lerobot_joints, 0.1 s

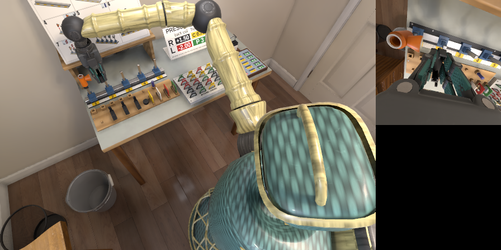R joints 131 48 53 85 116 89 -106, 802 -394 144, 0 1 -100, -72 -70 -1, 18. Torso joints 408. Base. Camera 232 148 817, 14 -49 -86, -97 -26 -1
{"j1.pos": 130.7, "j2.pos": 48.4, "j3.pos": 53.4, "j4.pos": 85.1, "j5.pos": 116.4, "j6.pos": 88.6, "j7.pos": -106.2, "grip.pos": 16, "t1.pos": 407.7, "forward.pos": 0.0, "left.pos": 0.0, "turn_left.pos": 0.0}

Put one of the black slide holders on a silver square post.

{"j1.pos": 130.4, "j2.pos": 48.3, "j3.pos": 53.2, "j4.pos": 82.4, "j5.pos": 115.9, "j6.pos": 89.3, "j7.pos": -108.6, "grip.pos": 0, "t1.pos": 407.6, "forward.pos": 0.0, "left.pos": 0.0, "turn_left.pos": 0.0}
